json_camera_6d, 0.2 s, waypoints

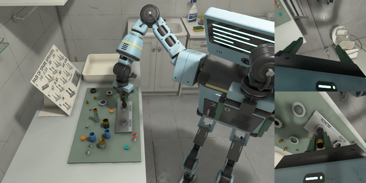R -77 48 1212, 2 76 65, 83 35 -43, 22. L 298 94 606, 0 77 64, 85 33 -40, 110. Base. Camera 912, 0 -77 -64
{"right": {"position": [-0.077, 0.048, 1.212], "rotation": [0.560, -0.544, 0.625, 0.829, 0.354, -0.434], "gripper": 0.022}, "left": {"position": [0.298, 0.094, 0.606], "rotation": [0.522, -0.548, 0.654, 0.853, 0.332, -0.402], "gripper": 0.110}, "base": [0.000, 0.000, 0.000]}

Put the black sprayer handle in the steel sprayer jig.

{"right": {"position": [-0.077, 0.049, 1.212], "rotation": [0.560, -0.544, 0.624, 0.828, 0.354, -0.434], "gripper": 0.011}, "left": {"position": [0.298, 0.094, 0.606], "rotation": [0.522, -0.548, 0.654, 0.853, 0.332, -0.402], "gripper": 0.110}, "base": [0.000, 0.000, 0.000]}
